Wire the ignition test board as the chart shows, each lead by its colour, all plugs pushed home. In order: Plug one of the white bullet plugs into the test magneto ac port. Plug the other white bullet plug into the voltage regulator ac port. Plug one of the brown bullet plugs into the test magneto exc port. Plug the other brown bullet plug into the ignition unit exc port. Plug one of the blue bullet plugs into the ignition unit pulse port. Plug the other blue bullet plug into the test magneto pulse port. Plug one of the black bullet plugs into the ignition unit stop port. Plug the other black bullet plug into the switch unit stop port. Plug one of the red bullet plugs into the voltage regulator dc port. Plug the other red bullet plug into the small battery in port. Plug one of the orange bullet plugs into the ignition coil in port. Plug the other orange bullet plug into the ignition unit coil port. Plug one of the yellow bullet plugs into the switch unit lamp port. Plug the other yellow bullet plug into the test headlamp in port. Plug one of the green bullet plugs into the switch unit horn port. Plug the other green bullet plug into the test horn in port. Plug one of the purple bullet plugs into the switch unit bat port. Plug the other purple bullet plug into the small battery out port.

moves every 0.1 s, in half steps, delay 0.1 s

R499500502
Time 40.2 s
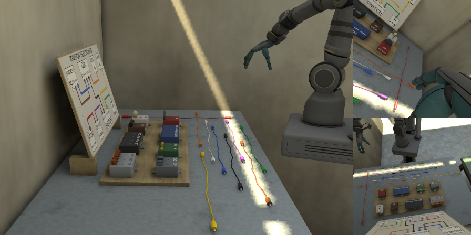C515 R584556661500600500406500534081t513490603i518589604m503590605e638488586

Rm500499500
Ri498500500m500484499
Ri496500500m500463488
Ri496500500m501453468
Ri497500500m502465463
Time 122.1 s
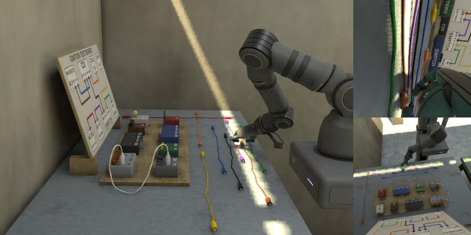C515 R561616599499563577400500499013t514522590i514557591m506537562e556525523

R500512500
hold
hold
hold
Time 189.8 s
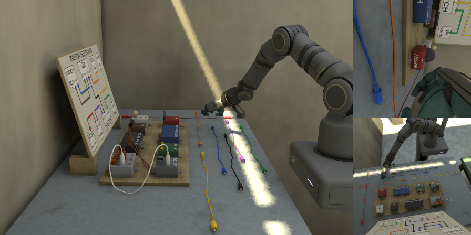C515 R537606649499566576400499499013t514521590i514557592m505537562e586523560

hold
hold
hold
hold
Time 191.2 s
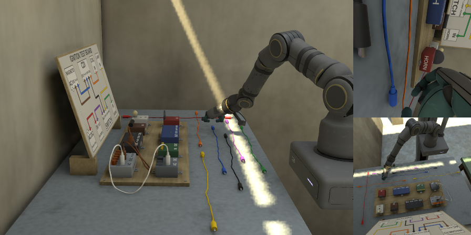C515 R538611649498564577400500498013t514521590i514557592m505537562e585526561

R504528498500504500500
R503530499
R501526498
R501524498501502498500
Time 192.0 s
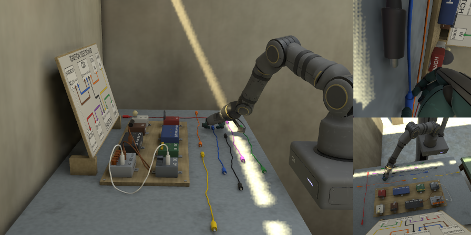C515 R538618649500564577400500500013t514521590i514557592m505537562e583530562

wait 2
Rt501505500i501495500
hold
Ri500495500
Rt500502500i500495500
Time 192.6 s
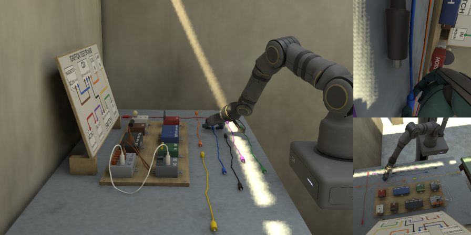C515 R538618649500564577400500500008t515525590i515554592m505537562e583531562

Ri501495500
Rt500502500i501494500
Rt500498500i500499499
Rt501504497i501495496m500500499
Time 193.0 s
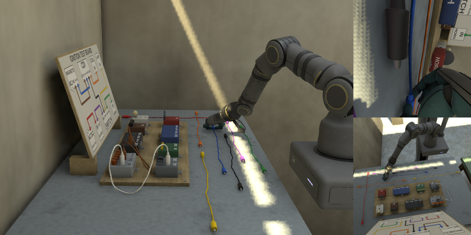C515 R538618649500564577400500500004t515526591i515549593m505537562e583531562

Rt501511494i502490493m500500497
Rt501512494i502489494
Rt500507497i501493496m500500497
Rt500505498i500495497m500500497
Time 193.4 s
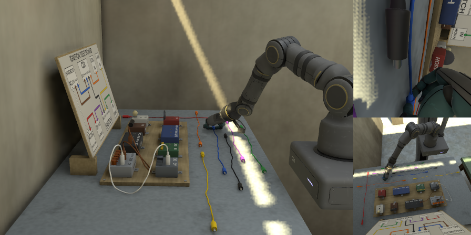C515 R538618649500564577400500500003t515527590i516548591m505537560e583531562

hold
Rm500500497
Rt500507498i501493497
hold
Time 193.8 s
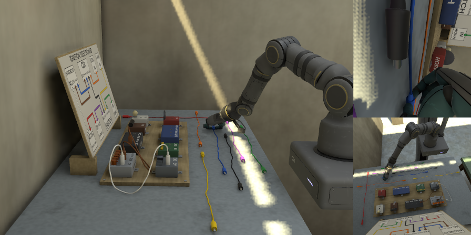C515 R538618649500564577400500500003t515527590i515548591m505537556e583531562

Rm500500498
hold
hold
R500498500t501503498i501496498
Rt500500499i500499500m500500501
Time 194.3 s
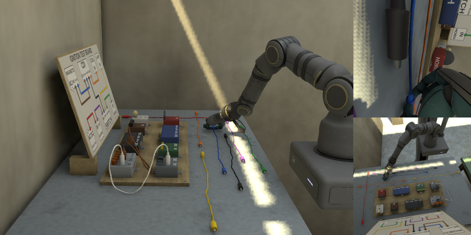C515 R538618649500564577400500500003t514527590i515549592m505537554e583531562

Rt500499500i500501500
Rt500498500i500502500
Rt500498500i500503499
R498498499t500497500i500503499
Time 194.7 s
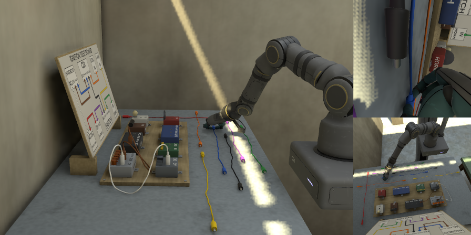C515 R539618649500564577400500500006t515525590i515550592m505537555e583531562

Ri499504500m500500502
Rt500500501m500500504
Rt500501500m500500505
Rt500501500m500500505
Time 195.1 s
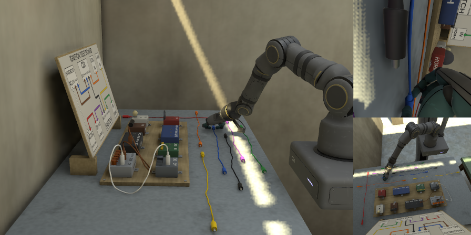C515 R538618649500564577400500500009t514524591i515554592m505537557e583531562

hold
hold
R500500500m500500501
Rm500500501
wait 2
Rt500505500i501495500
hold
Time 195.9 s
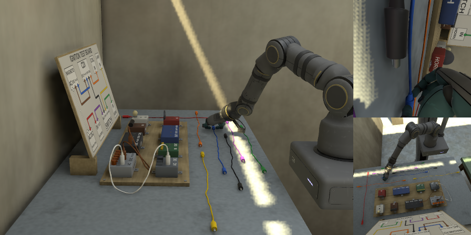C515 R539618649500564577400500500009t514524590i514555592m505536562e583531562

Ri501494499
Rt500499500i500494499
Rt501502498i501495497
Rt501509495i502491494m500500498
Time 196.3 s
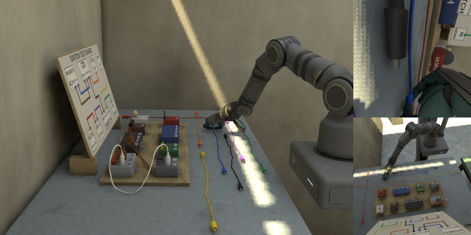C515 R538618649500564577400500500003t514527591i515549592m505536562e583531562

Rt502514492i503488492m500500497
hold
Rt502516492i503486492m500500497
hold
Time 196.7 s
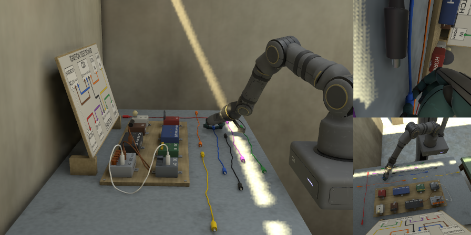C515 R539618649500564577400500500003t515527590i515549591m505536559e583531562

Rm500500497
hold
hold
Rm500500498
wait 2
Rm500501498
R500496500
R500492500
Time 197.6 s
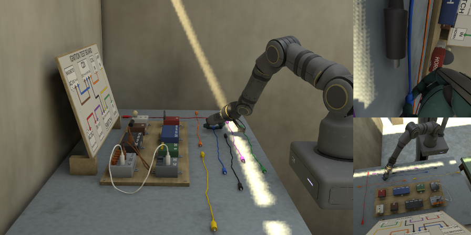C515 R539618649500564577400500500003t515527591i515548592m505537554e583531562

R500488500
R498482499
R498478499
R498474499
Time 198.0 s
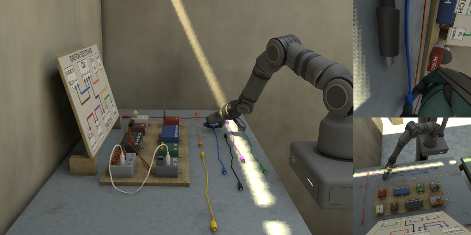C515 R539616649500564577400500500003t515528591i515548592m505537553e583530561

R498474499
hold
R500488500
hold
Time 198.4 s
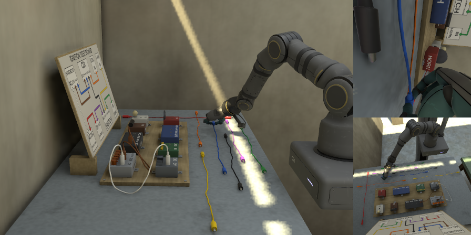C515 R538613649500564577400500500003t515528591i515548592m505537553e583527561

hold
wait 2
R498510499
R498522499
R499528497t501515491
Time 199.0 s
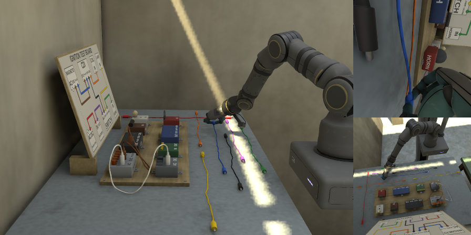C515 R539612649500564577400500500003t515528591i515548592m505537553e584527560

R500528500
R500522500
hold
R498508499
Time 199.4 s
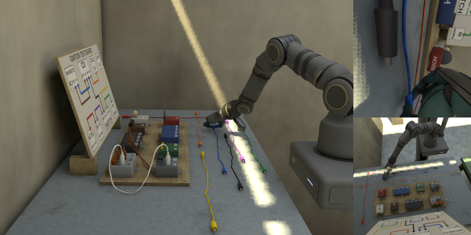C515 R539617649500564577400501500003t515528591i515548592m505537553e583530561

hold
hold
hold
hold
Rt500508496i501493497
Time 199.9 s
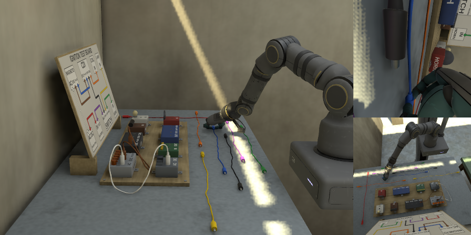C515 R538618649500564577400500500003t515528591i515548592m505537553e582530562

Rt501500500i500499500
Rt500499500i500501500
Rt500498500i500502500
Rt500498500i500503500
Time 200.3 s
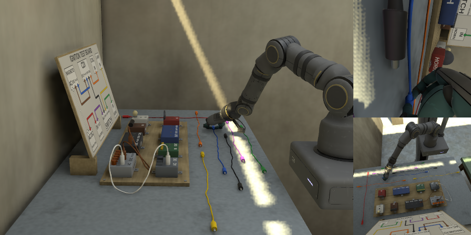C515 R538618649500564577400500500004t515527591i515549592m505537553e582530562

Rt500497500i500503500
Rt499494500i499506499m500499504
Rt499497500m500499506
Rm500499507
